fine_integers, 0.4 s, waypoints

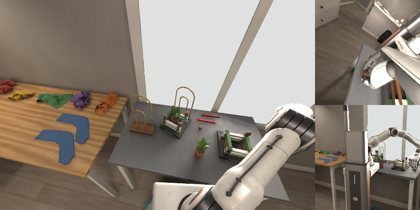R 369 -500 32, 0 1 -100, -94 34 1, 23, tips 21 44 176, 34 87 178, 9 89 178, -14 57 94, -30 56 84. Base. Camera 23 158 792, 71 3 -70, 4 -100 0
36905,-50009,3183,17984,-25753,-109,2281,2127,4394,17615,3378,8749,17807,934,8862,17750,-1375,5706,9372,-3046,5551,8424,0,0,0

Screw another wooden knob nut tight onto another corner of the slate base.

36906,-50002,3182,17984,-25752,-109,1921,2135,4491,17625,3379,8075,17810,888,8744,17784,-1378,5713,9388,-3026,5553,8421,7,1,0
